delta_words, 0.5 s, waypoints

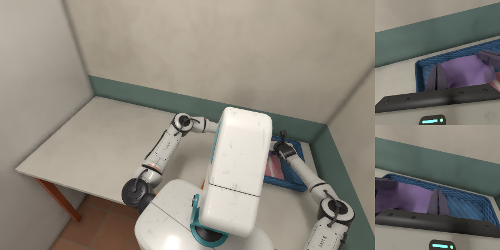R 530 785 743, 10 52 85, 99 0 -11, 2. L 374 784 778, 29 67 68, 92 0 -39, 2. Base. Camera 887, 5 69 72, 100 -7 0

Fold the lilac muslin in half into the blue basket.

R up 70 near 10 tipaway 5 tipright 1 close 1 L up 70 tipaway 8 cw 2 tipright 3 close 2 B500500500
